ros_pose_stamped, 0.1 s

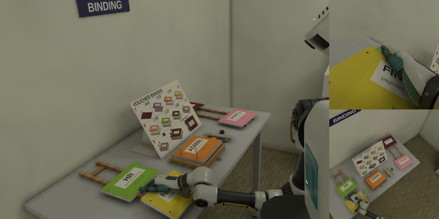R 540 -313 -5, 57 8 -82, 80 -26 54, 0, tips 63 97 78, 22 46 70, 5 45 66, -12 45 62, -29 48 64. Base. Camera 253 526 696, 22 -91 -36, -98 -20 -9
pose: {position: {x: 0.5399, y: -0.3129, z: -0.0048}, orientation: {x: 0.748, y: 0.590, z: 0.261, w: 0.153}}
gripper: {position: 0.0000}
thumb: {thumb_x: 0.0628, thumb_y: 0.0974, thumb_z: 0.0784}
index: {index_x: 0.0221, index_y: 0.0455, index_z: 0.0701}
middle: {middle_x: 0.0051, middle_y: 0.0453, middle_z: 0.0660}
ring: {ring_x: -0.0124, ring_y: 0.0453, ring_z: 0.0616}
little: {little_x: -0.0292, little_y: 0.0477, little_z: 0.0645}
base: {forward: 0.0000, left: 0.0000, turn_left: 0.000}

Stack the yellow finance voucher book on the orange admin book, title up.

pose: {position: {x: 0.5400, y: -0.3129, z: -0.0012}, orientation: {x: 0.750, y: 0.591, z: 0.256, w: 0.149}}
thumb: {thumb_x: 0.0646, thumb_y: 0.0960, thumb_z: 0.0803}
index: {index_x: 0.0222, index_y: 0.0459, index_z: 0.0664}
middle: {middle_x: 0.0051, middle_y: 0.0463, middle_z: 0.0620}
ring: {ring_x: -0.0125, ring_y: 0.0460, ring_z: 0.0593}
little: {little_x: -0.0292, little_y: 0.0477, little_z: 0.0638}
base: {forward: 0.0001, left: 0.0001, turn_left: 0.000}
